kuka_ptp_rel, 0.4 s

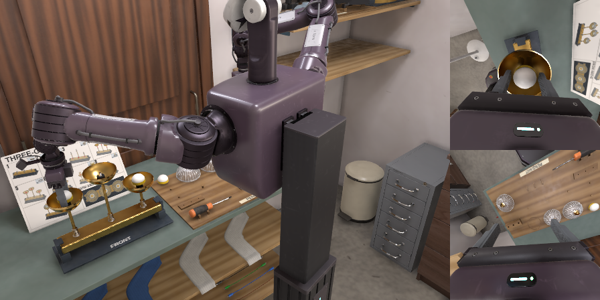R joints -23 129 23 109 -76 32 156, 424 -368 365, -7 -3 -100, 48 88 -6, 110. L joints 111 48 -130 75 -71 19 -4, 553 387 237, 0 0 -100, 87 -50 0, 58. Torso joints 855. Base. Camera -511 699 933, 62 -61 -49, -72 -70 -4

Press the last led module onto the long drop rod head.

R: PTP_REL {A1 0.09, A2 -0.07, A3 -0.04, A4 0.06, A5 -0.03, A6 -0.03, A7 -0.02}
L: PTP_REL {A1 2.60, A2 0.32, A3 0.44, A4 0.46, A5 -2.87, A6 0.79, A7 -0.77}
L: GRIP(62.4)
